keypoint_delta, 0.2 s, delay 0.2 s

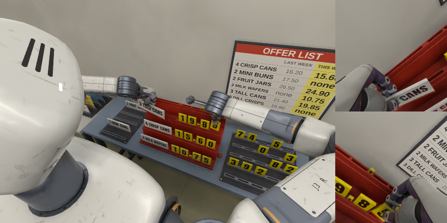R 169 559 532, 2 100 4, 44 -5 90, 2, tips 16 37 125, 23 55 126, 7 53 126, -10 41 59, -22 40 54. L -125 552 652, -1 100 9, -45 8 -89, 1, tips 14 -37 124, 23 -52 126, 7 -54 125, -10 -43 56, -22 -42 51. Base. Camera 1571, -5 67 74, 100 8 0

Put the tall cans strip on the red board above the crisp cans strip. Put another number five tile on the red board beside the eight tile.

R500500500502499504498500496t499507498i500497498m499495497r500500500l500500499 L546504503503500505499500497t503482493i498509497m499507497r500500500l501501501 B500500500
